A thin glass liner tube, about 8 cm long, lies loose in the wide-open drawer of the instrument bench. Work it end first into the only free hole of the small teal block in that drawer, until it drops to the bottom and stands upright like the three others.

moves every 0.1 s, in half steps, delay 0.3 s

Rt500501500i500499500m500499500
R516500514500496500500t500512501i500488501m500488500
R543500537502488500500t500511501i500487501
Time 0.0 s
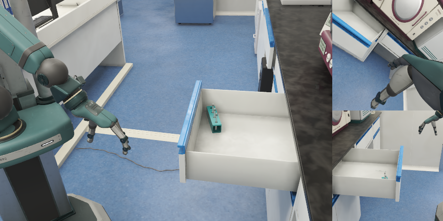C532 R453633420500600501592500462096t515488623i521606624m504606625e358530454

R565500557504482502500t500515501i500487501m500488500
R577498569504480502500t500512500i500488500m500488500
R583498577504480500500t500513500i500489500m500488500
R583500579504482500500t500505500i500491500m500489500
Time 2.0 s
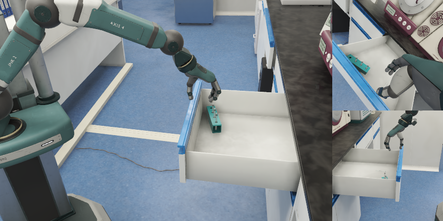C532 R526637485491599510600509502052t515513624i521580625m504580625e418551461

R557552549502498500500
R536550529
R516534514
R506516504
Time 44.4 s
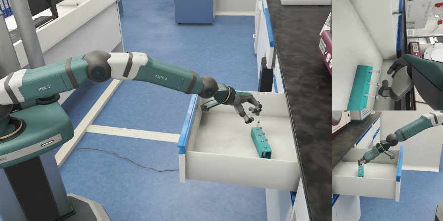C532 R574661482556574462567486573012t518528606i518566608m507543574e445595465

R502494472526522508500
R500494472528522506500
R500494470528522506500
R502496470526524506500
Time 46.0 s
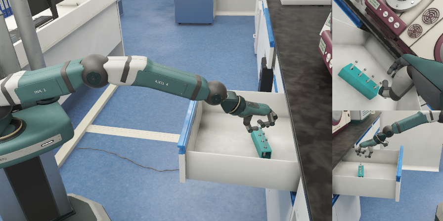C532 R574659462530595502595470502012t518528606i518566608m507543574e445594455

Rt500500501i499501502
Rt500494508i499509510m499501511
Rt500483517i500524517m498512533
Rt499469516i502532514m497540547
Rt498468509i503527506m498560539
Rt499477501i504514500m499552519
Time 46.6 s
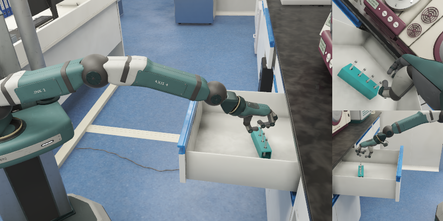C532 R574659462530595502595470502014t518527608i517568611m506543576e445594455

Rt498489499i503507499m500525503
Rt499495499i502504499m501510499
Rt499497500
Rt500501500i500499500m500499500
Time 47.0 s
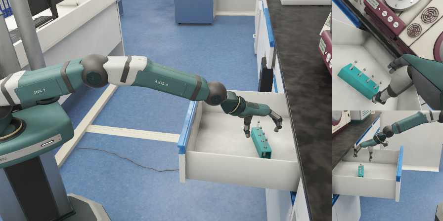C532 R574659462530595502595470502091t517493624i519602625m504596626e445594455

R504508500500500498500t500516501i500485501m500488500
R512522502500500496500t500513501i500484501
R514536502500500496500t500513501i500487500m500488500
R512544502i500489500m500488500
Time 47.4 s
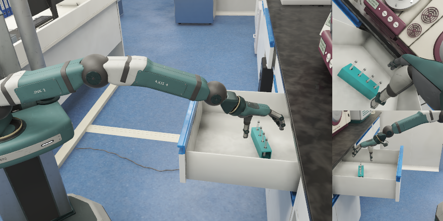C532 R574659462530595502595470502096t515488623i521605624m504605625e445594455

R508544502500500496500t500504499i500489500m500488500
R504546502i500494500m500494500
R502544500t500507499i500496500m500495500
R502544500t499500500m500499500
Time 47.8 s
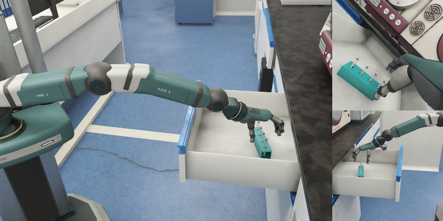C532 R576666463532595502595468502069t516504627i521588625m504589625e447602455

R502540500t500502500i500497500m500498500
R500530500t500504500i500499500m500498500
R500516500t500504500
Rt500505500
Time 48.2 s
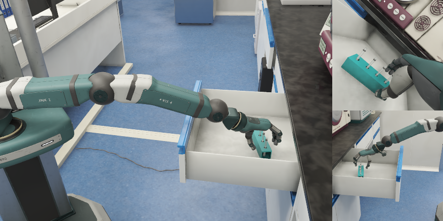C532 R577675463533594502594467502058t515508624i521580625m504581625e448610455

R500500500t500501500
Rt500503500i500497500m500499500
Rt500505500i500495500m500495500
hold
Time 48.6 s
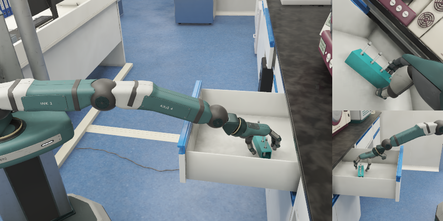C532 R577679463533594502594467502053t515511625i521579625m504580625e448614455

Rt500505500i500495500m500495500
Rt500504500i500495500m500495500
Rt500505500i500495500m500495500
Rt500504500i500495500m500495500
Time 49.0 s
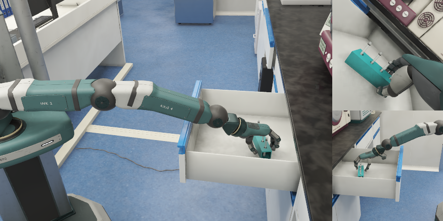C532 R577679463533594502594467502044t515516625i521575625m504575625e448614455

Rt500505500i500495500m500495500
Rt499500500i501500500m500495500
Rt500504499i500498499m500500499
Rt500505499
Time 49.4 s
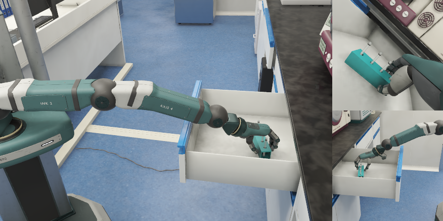C532 R577679463533594502594467502036t516519625i521570626m504570625e448614455

Rm500501499
Rt500504499
hold
hold
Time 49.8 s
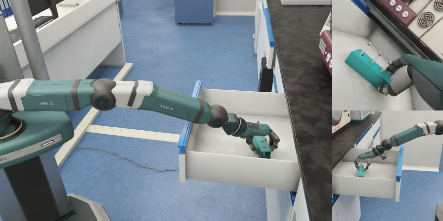C532 R577679463533594502594467502035t515520625i521569625m504570625e448614455

R496500500502500500500
R494500502502502500500
R490500502
R488500504500500500500
R484498504
R482500506498498500500
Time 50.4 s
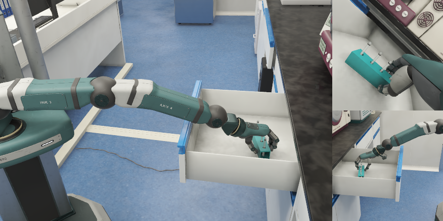C532 R576679463533594503594467501035t515520624i521570625m504570625e448612455

R480500506
R478500508
R476500508500498500500
R478500506
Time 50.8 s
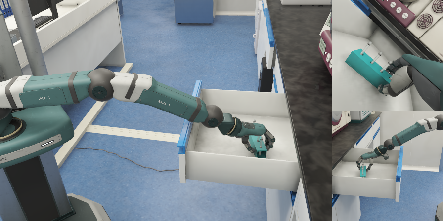C532 R573680464534594502594466502035t515521624i521570625m504570625e447606455

R478500506498498500500
R480500506
R482500506
R486500504
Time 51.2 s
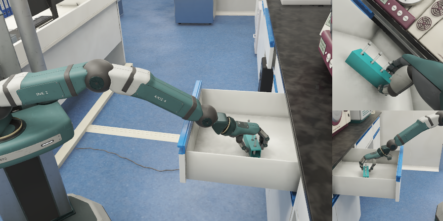C532 R568680465534594502594466503035t515521624i521570625m504570625e446599456

R490500504
R492500502498498502500
hold
R498500500500500500500
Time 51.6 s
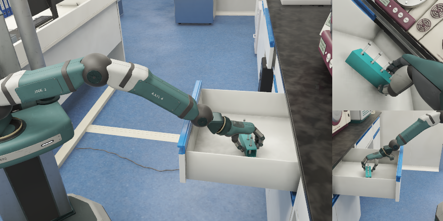C532 R565679466534594502594466504035t515521624i521570625m504570625e445594456

hold
hold
Rt500502500m500499500
Rt500501500i500499500
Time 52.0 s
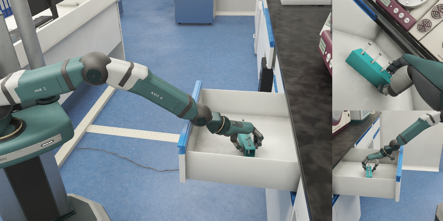C532 R564680467533594502594467505035t515521624i521570625m504570625e445593457

Rt500499500i500501500m500501500
Rt500497500i500504500m500504500
Rt500495500i500505500m500506500
Rt500494500i500508500m500507500
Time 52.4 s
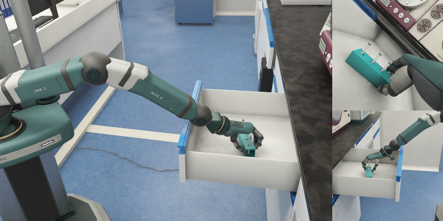C532 R564680467533594502594467505035t515520624i521570625m504570625e445593457

Rt500497500i500506500
hold
R500498500500500502500i500501500
R502496500500500512500
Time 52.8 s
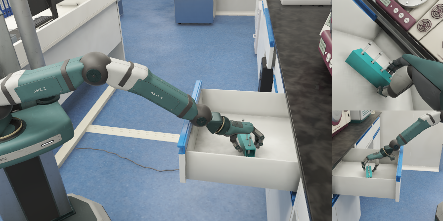C532 R564680467533594502594467505047t515515624i521577625m504577625e445593457

R504494500500502522500
R504494500500502526500
R504494500500502526500
R506494500500502528500
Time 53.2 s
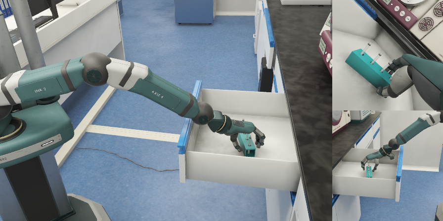C532 R564679467528596502596472505049t515515624i521579625m504579625e445594457

R504494500500502526500
R502496498500502516500
R500498498500500506500
hold
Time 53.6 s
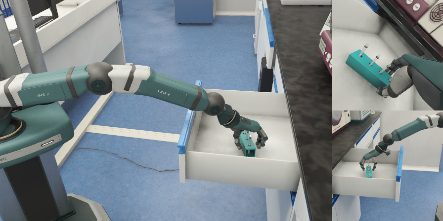C532 R565678467509600502600491503049t515515624i521579625m504579625e447601457

hold
hold
Rt500505500i500495500m500495500
hold
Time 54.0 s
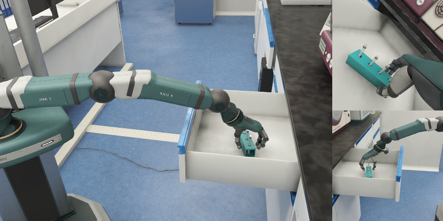C532 R565678467504600502600496503049t515515624i521579625m504579625e447608457

Rt500505500i500495500
Rt500504500i500495500m500495500
Rt500503500i500495500m500495500
Rt500503500i500495500
Rt500504500i500495500m500495500
